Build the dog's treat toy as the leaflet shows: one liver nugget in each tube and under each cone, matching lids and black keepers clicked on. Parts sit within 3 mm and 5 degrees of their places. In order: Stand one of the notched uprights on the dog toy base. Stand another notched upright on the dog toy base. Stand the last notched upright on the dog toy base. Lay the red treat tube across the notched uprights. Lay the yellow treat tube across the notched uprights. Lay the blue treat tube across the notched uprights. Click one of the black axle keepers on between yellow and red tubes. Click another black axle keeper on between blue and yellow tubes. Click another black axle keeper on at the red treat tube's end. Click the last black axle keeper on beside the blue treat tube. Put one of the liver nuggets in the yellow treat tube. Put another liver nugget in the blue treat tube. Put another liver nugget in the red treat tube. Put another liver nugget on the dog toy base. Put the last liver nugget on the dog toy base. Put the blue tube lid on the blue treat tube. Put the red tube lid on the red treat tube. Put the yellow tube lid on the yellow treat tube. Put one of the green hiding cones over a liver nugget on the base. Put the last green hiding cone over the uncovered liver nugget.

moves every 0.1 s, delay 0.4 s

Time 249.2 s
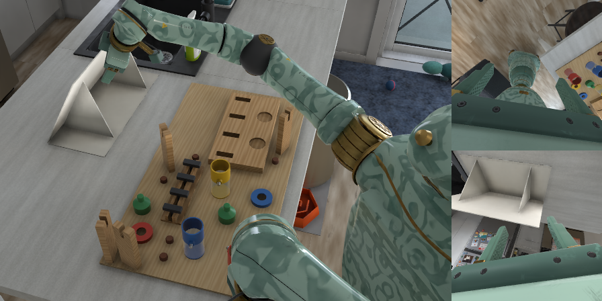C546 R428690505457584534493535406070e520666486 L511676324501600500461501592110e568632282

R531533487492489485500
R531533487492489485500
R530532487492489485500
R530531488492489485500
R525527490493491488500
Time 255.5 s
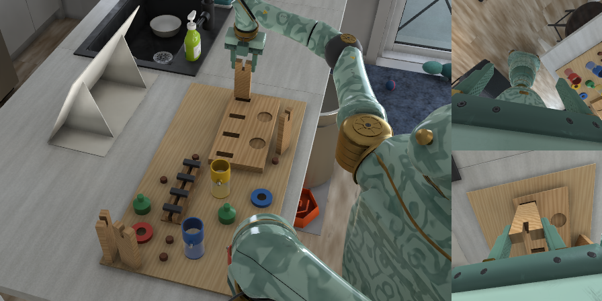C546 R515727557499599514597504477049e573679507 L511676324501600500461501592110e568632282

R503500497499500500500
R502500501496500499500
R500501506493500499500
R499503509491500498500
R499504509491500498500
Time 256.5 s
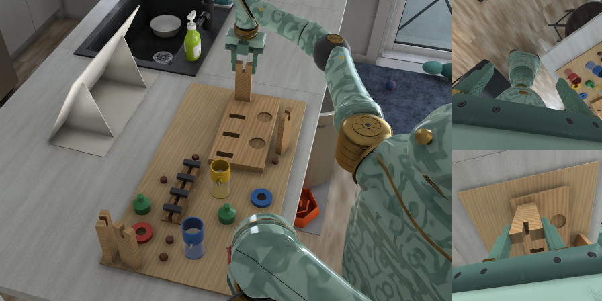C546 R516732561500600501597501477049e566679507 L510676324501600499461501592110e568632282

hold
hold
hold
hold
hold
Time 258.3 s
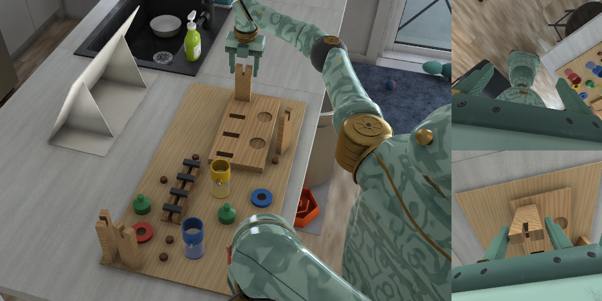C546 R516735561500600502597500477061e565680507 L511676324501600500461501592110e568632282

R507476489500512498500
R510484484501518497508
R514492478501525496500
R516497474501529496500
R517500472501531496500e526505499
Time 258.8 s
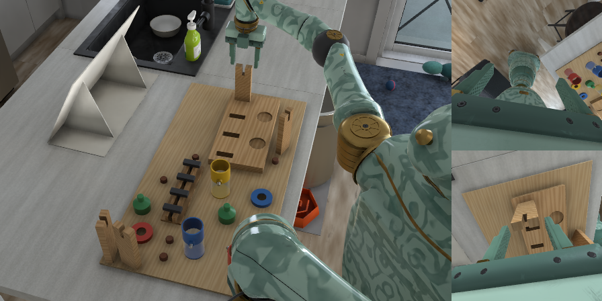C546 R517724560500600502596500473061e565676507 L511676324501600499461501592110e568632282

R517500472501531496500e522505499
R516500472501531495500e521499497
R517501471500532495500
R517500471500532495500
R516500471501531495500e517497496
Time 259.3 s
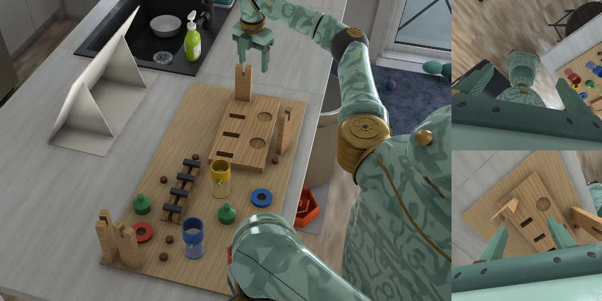C546 R523720549507600503575497434069e578675506 L511676324501600500461501592110e568632282

R516500471501531495500e516497496
R516500471501532495500e515497496
R516500471501532495500e515500496
R516500471501531495500e516499495
R516500471501531496500e516501495
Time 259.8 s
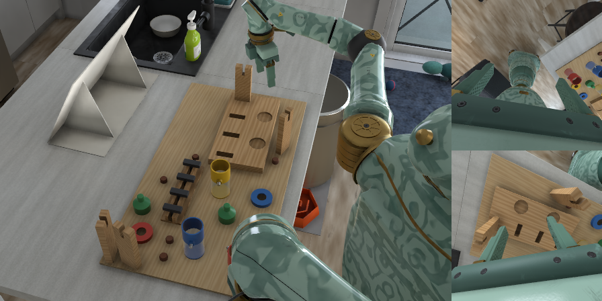C546 R531720535515599499528495404069e587674505 L511676324501600499461501592110e568632282

R516501471500531496500e517501494
R513504475500527496500e514502495
R510507480500521496500e512506496
R507511487500514498500e507511498
R504512492500508499500e504513499
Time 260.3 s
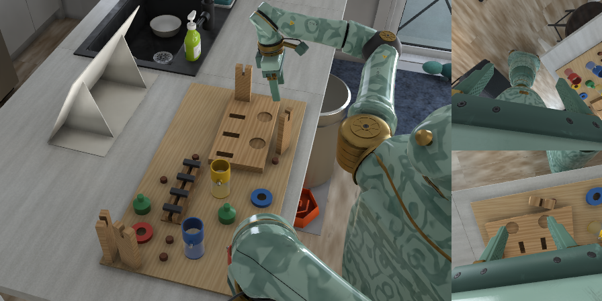C546 R539720520520598492473498404069e596674502 L511676324501600499461501592110e568632282

R502509497e503508499
hold
hold
hold
R500506499
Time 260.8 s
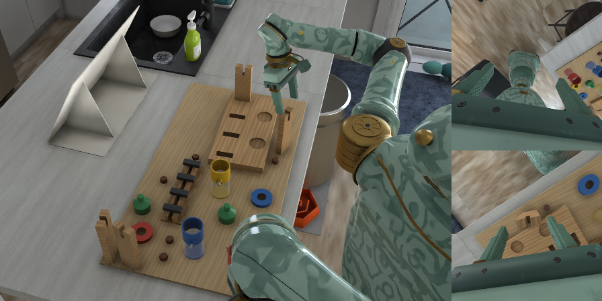C546 R543725511521597486442501418069e601678501 L511676324501600500461501592110e568632282

R500513499499501499500
R500519499
R500521500500500500500
R500518500
R500512500
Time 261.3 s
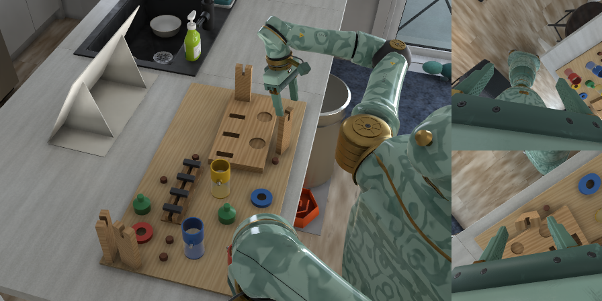C546 R544726510521597486442500419069e602679500 L511676324501600500461501592110e568632282

R500506500
hold
hold
R501499500500500500466
hold
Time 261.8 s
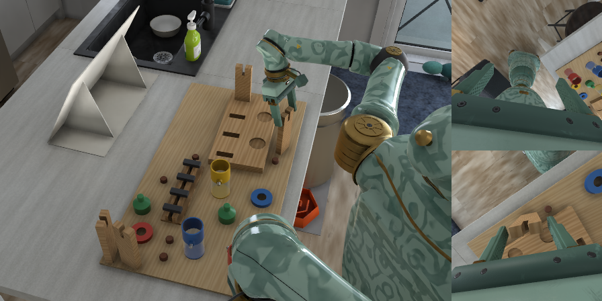C546 R543736510521596485441500419069e601684501 L511676324501600500461501592110e568632282

hold
hold
hold
hold
R500490500500501500500e501498500
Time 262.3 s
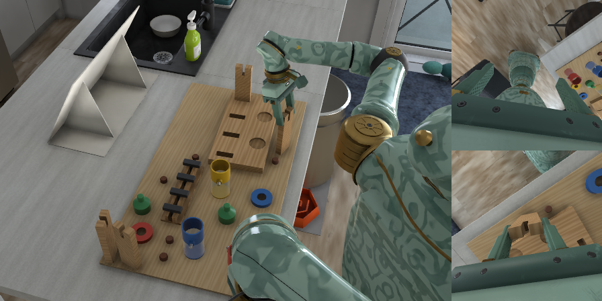C546 R543736510521596485441500419049e601684500 L511676324501600500461501592110e568632282

R498480501500502501500e498493501
R492475506501508501500e494490503
R485475511501515501500e488488505
R477481517502523501500e481492507
R472489520502528502500
R470494522503530502500
R470495524503531502500e478504506
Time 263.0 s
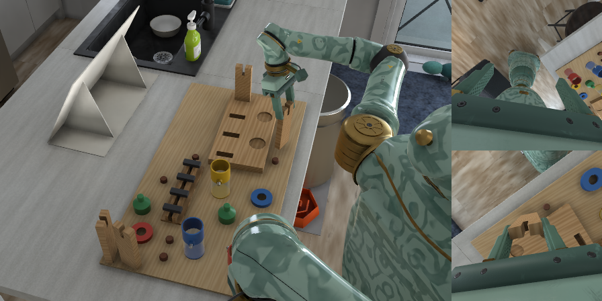C546 R542730511520597484437500422049e601682501 L511676324501600500461501592110e568632282

R470495524503531503500
R469495524504531503500
R469496524504531502500
R470497524503530502500e475504503
R476501520502525502500e480503502
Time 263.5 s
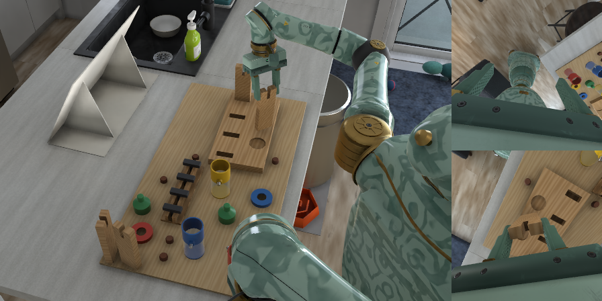C546 R528724522508598481408500461049e589681505 L511676324501600500461501592110e568632282

R483505515502518502500
R489510509502511502500
R494512505502507501500
R498508503
R500503501
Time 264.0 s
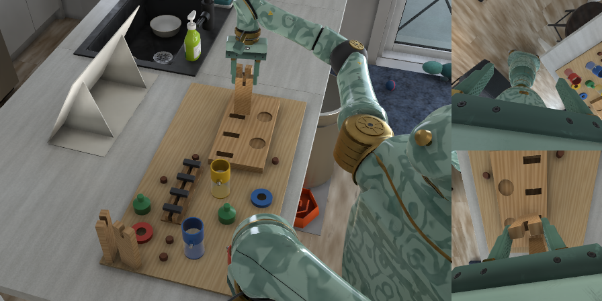C546 R513722534495599484401497512049e577683507 L510676324501600500461501592110e568632282

hold
hold
hold
R500499500
R500501501
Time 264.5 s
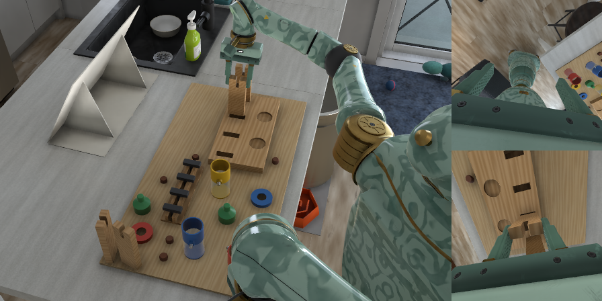C546 R510727537492599487403496524049e575686507 L511676324501600500461501592110e568632282

R501506501
R501508501
R501507501
R502503499
R503501497
R502500499498500500500
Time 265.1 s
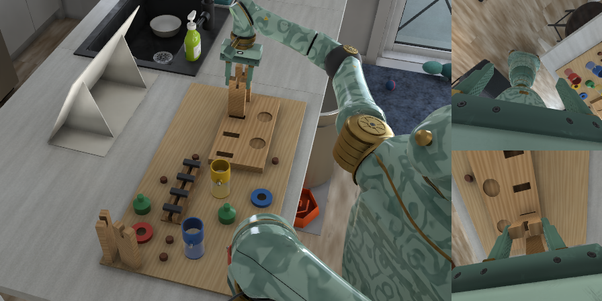C546 R510728537492599487403496523049e575687507 L511676324501600500461501592110e568632282

R500501504494500499500
R499502508492500499500
R499503509491500499500
R499504508493500499500
R499506504
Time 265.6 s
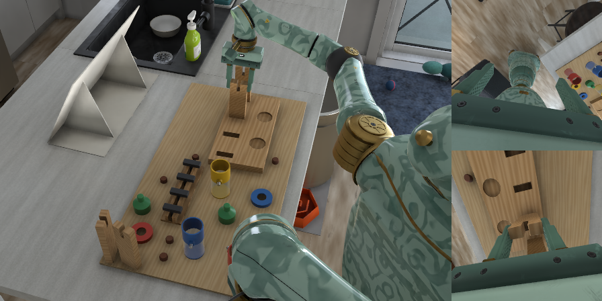C546 R511730537492599485403496523049e575688507 L511676324501600500461501592110e568632282

R499507501
R500506500
R500504501
hold
R500500500501500501500
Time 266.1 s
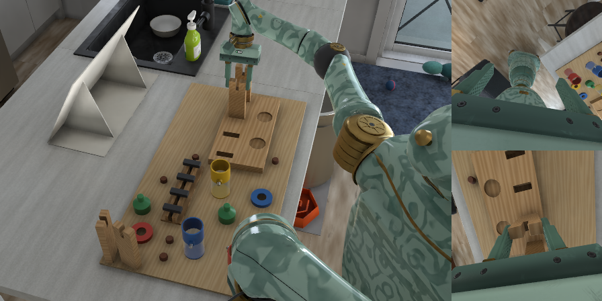C546 R510733540494596474403501524049e567685507 L511676324501600500461501592110e568632282

hold
hold
R500500501
R500500501500500500512
hold
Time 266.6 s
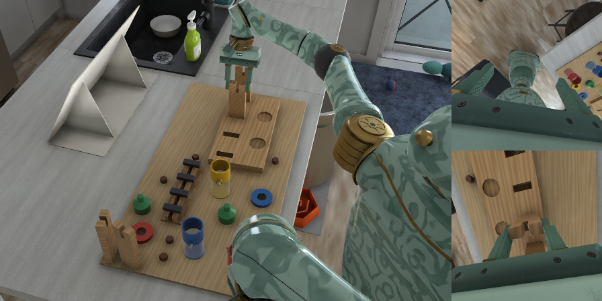C546 R510734540494597474403500524049e567686507 L511676324501600500461501592110e568632282

hold
hold
hold
hold
R500489500
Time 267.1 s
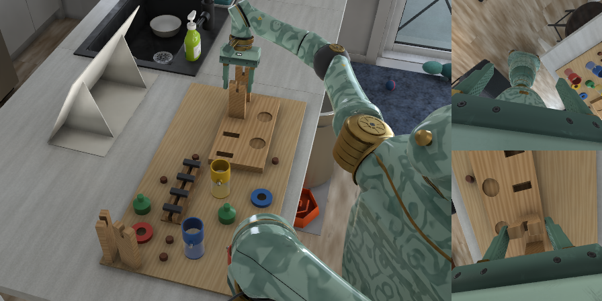C546 R510734540494596474403501524061e567686507 L511676324501600500461501592110e568632282

R500478499
R499470497500499501500
R497469493501498501500e499490501
R492476486502495501500
R487486478502491501508
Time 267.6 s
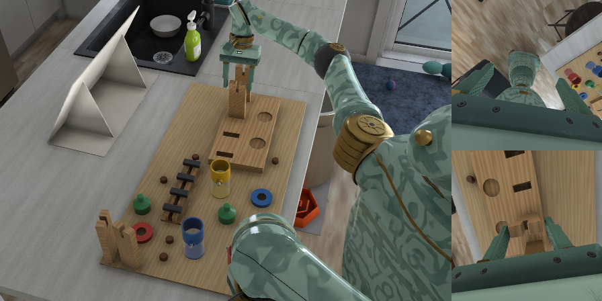C546 R510732541494596474403500524061e567686507 L510676324501600499461501592110e568632282

R480494467503487502500
R473498457504483504500
R471500452505481504500
R470500451505481504500
R470500451505481504500e482507499
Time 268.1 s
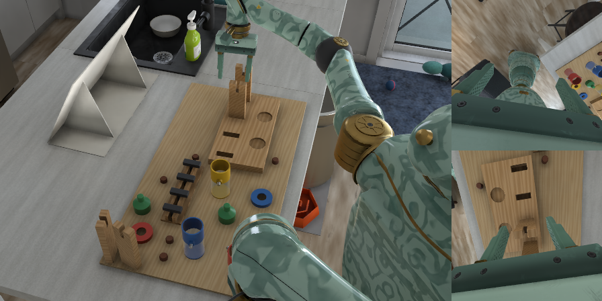C546 R506720534495597477401498515069e568681507 L511676324501600499461501592110e568632282

R469501452505481504500
R469500452505481504500
R470500452505481504500
R470500451505481505500
R469500452505481505500
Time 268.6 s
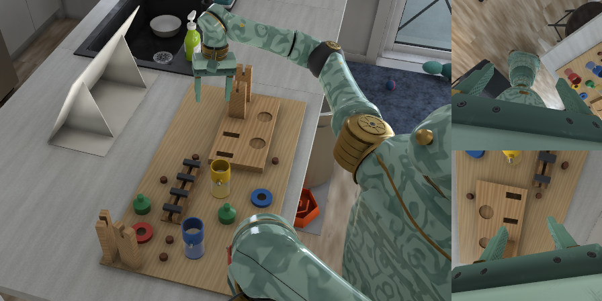C546 R490720509494599485402491481069e563684507 L511676324501600499461501592110e568632282

R469500452505481504500
R469500452506481504500
R469501451505481504500
R469500451505481504500
R469500452505481505500
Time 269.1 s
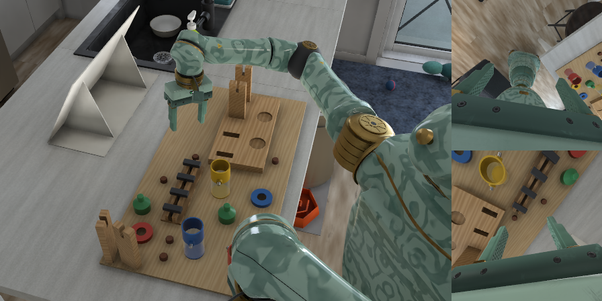C546 R474720485491599492415488448069e549682504 L511676324501600499461501592110e568632282

R469500452505481505500
R468500452505481505500
R468500452505481504500e463491470
R468500452505481504500
R468498452505481505500
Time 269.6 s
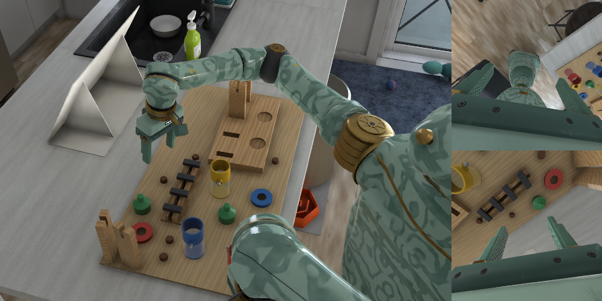C546 R457721459486599498439490421069e529678495 L511676324501600499461501592110e568632282

R469500451505481505500
R470500454505482505500
R476503463504486504500
R483506475503490503500
R490511486501494502500
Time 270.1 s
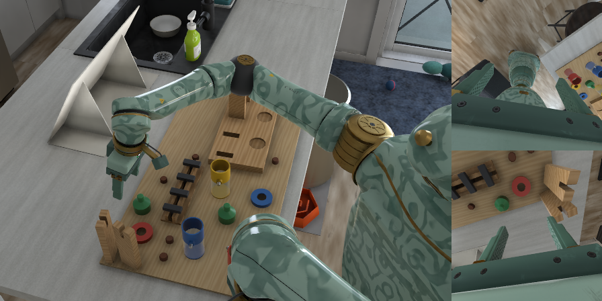C546 R440721434480598502470496405069e510674478 L510676324501600499461501592110e568632282

R495512493
R498509498500499501500
hold
hold
hold
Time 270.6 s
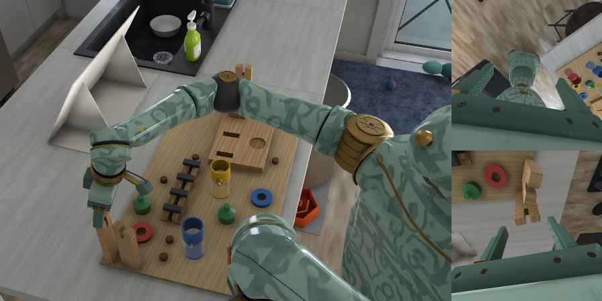C546 R431724420475597503489501401069e500674463 L510676324501600499461501592110e568632282

R499505501
R498512501500501501500
R498519501
R499520500500501500500
R500517500
R501511500
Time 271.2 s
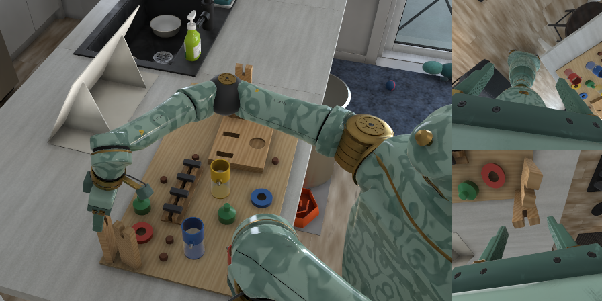C546 R430727419474597503490500401069e500676463 L511676324501600500461501592110e568632282

hold
R501501500
hold
R500499500500500500466
R500499500
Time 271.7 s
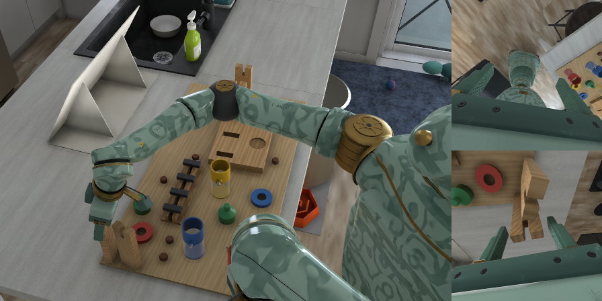C546 R429736419474597504489501401069e500680463 L510676324501600500461501592110e568632282

hold
hold
hold
hold
hold
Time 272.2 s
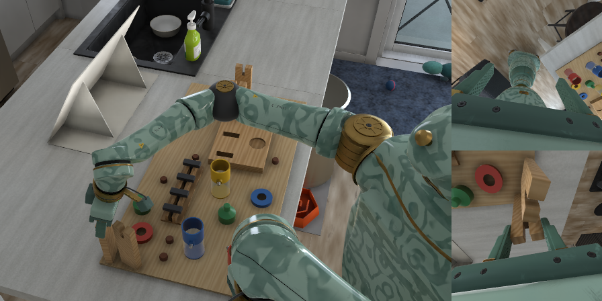C546 R429736420474597504488501401049e500680463 L510676324501600500461501592110e568632282

hold
hold
R501499499
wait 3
R501489500
R501477500
R501462500
R501452500
R501446500
R501445500
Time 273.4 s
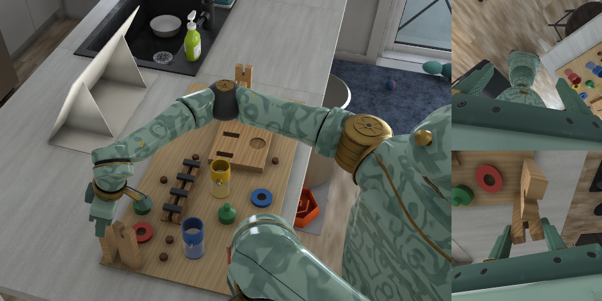C546 R429733419474596503489500401049e500680463 L510676324501600500461501592110e568632282

R502448502500499500500
R504453504500498500500
R509464511501495500500
R515475519501492500500
R522489528501488499500
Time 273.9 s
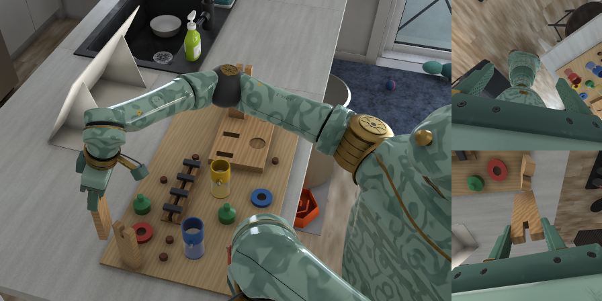C546 R430708419474597503489500401049e500669461 L510676324501600500461501592110e568632282

R527500535501486499500
R531509540501484498500
R533512542501483498500
R534513543502482498500
R534513543502482499500
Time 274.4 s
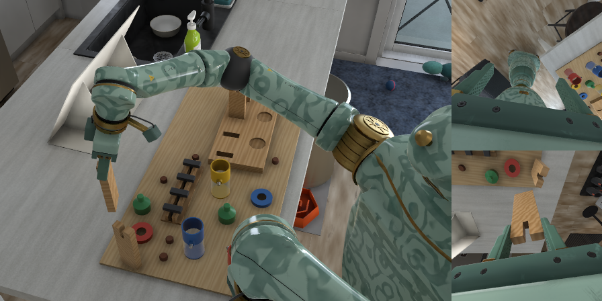C546 R437695428474597501503502400049e505662467 L510676324501600500461501592110e568632282

R533514543502482498500
R533514543502482498500
R533513543502482498500
R534513543501482498500
R534513542501482498500
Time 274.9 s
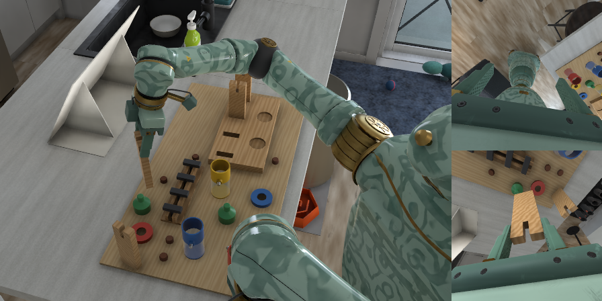C546 R454701450476597496533504406049e521670489 L511676324501600500461501592110e568632282

R534514543502482499500
R533513543502482499500e536522511
R533513543502482498500
R533514542502482498500
R534514543502482498500
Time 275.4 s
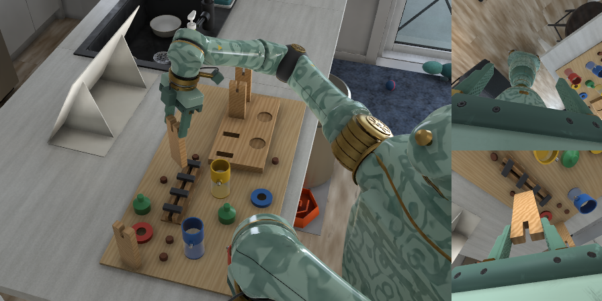C546 R471708472481598491562505422049e540682501 L511676324501600500461501592110e568632282

R534513543502482499500
R534513544502482499500
R533513544502482499500
R532513541502483498500
R526512534502486499500
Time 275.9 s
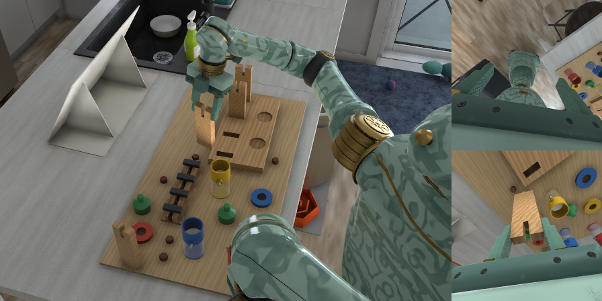C546 R488716493486598489584505446049e560690506 L511676324501600500461501592110e568632282

R519511525502490499500
R511512515501494499500e509503499
R506513508
R502508503500499500500
R501502500
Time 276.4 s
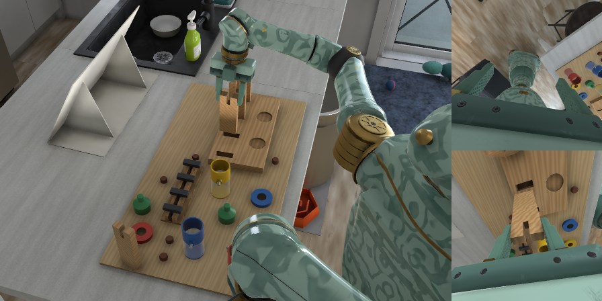C546 R504723514491599488596505472049e576688506 L511676324501600500461501592110e568632282

hold
hold
R498503499
R496507499
R497508499
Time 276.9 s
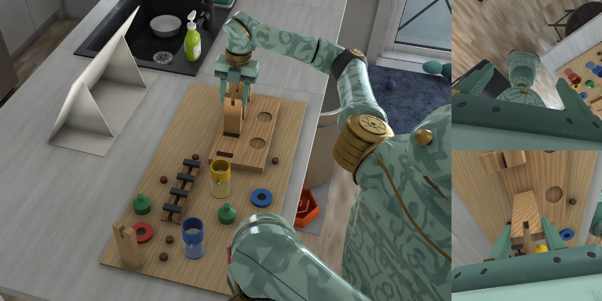C546 R506727517492599489597505476049e579689506 L511676324501600500461501592110e568632282

R500505499
R502502498
R503500497499500500500
R502501501496500500500
R501501506493500499500
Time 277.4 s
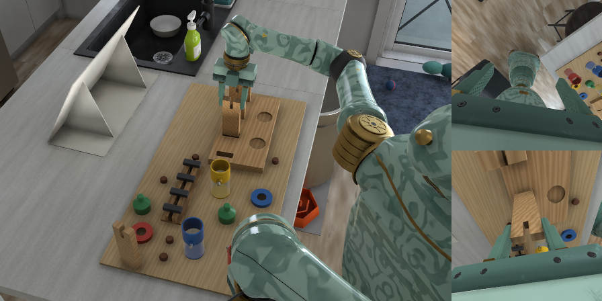C546 R505730516493599488597504476049e578690506 L510676324501600500461501592110e568632282

R499503509491500498500
R499504509491500498500
R499505506
R500506503498500499500
R500506501
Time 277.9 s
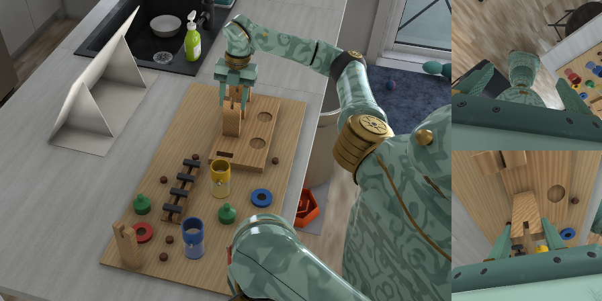C546 R506731517492598482597504476049e578690506 L511676324501600500461501592110e568632282

R500506500e499506499
hold
R501501500
hold
hold
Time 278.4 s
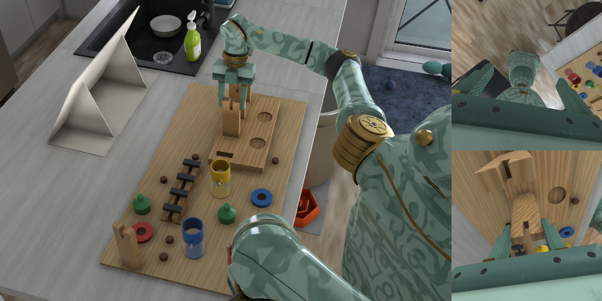C546 R505734520494597475597500476049e575690506 L511676324501600500461501592110e568632282

R500500500500500500512
hold
hold
hold
hold
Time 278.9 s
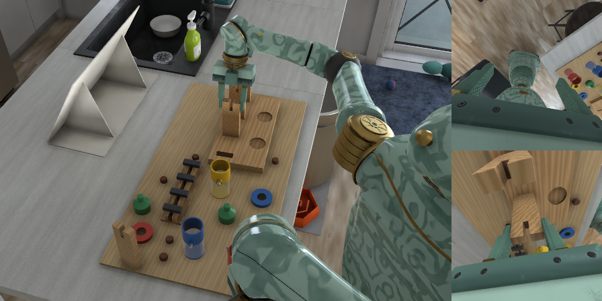C546 R505734520494597475597500476049e575691506 L511676324501600500461501592110e568632282

hold
R501489500
R500477499
R499470497
R497470493
R493477486500501500500e493494501
R487486477500502500508e491503500
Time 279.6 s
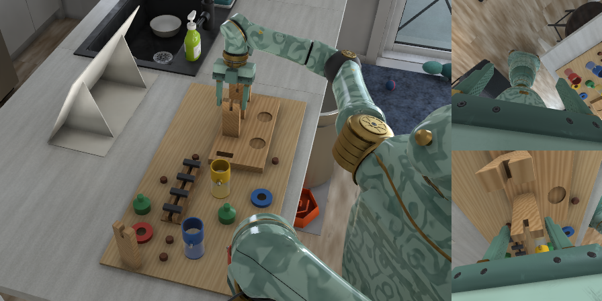C546 R505732520494597475597500476061e575690506 L510676324501600499461501592110e568632282

R480493465500503500500e486507500
R474497455500503499500e481508500
R472499450500504500500e476508498 Le500501499
R471500449500504500500e474508497
R471500449500504500500e470504496
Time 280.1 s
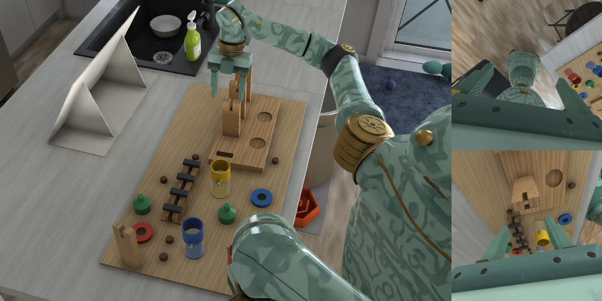C546 R501720512493597476597501474069e572686507 L511676324501600499461501592110e568632282

R471500449500504500500e469501495
R471499449499504501500
R471499449499504501500
R471500449499504501500
R471500449500504501500
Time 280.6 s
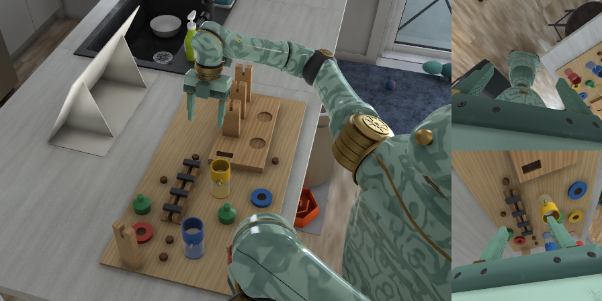C546 R486720487492597477595500467069e560689506 L511676324501600499461501592110e567632282

R471500449500504501500
R471500449499504500500
R470500449499505500500
R470500450499505501500
R470500449499504501500
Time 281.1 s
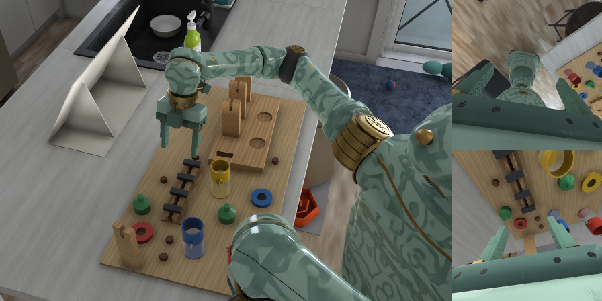C546 R470720460490597478592501461069e542684502 L511676324501600499461501592110e567632282

R471500449499504501500e463482466
R471500449499504501500e464484463
R472500451500504501500e468488462
R478504461500503501500e475495468
R484506473499502501500e484497477
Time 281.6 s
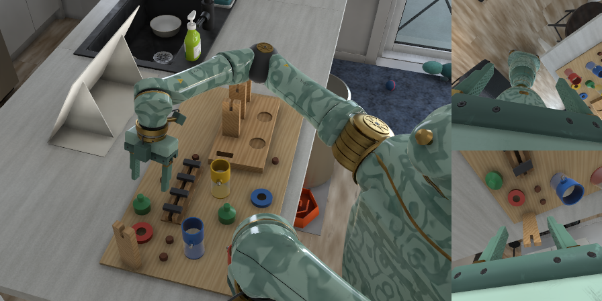C546 R454720434489597478589500454069e521674489 L511676324501600499461501592110e567632282

R490510485499502501500e490503487
R494512493e495506494
R498509497e498504498
R500504499e500501500
hold
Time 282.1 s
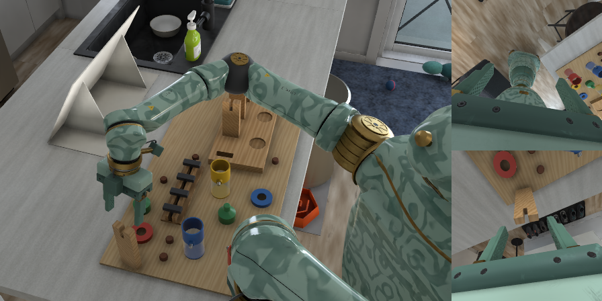C546 R443722414487597479586500449069e506668472 L510676324501600500461501592110e567632282

hold
R501506501
R501514501499501501500
R501520501
R500522501
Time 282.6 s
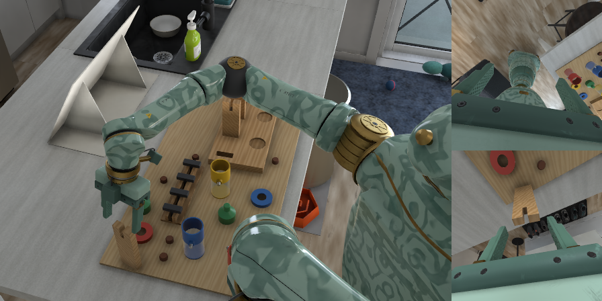C546 R442725413486597479586501448069e505669470 L511676324501600500461501592110e567632281

R500519501
R501513500
R501505500
hold
hold
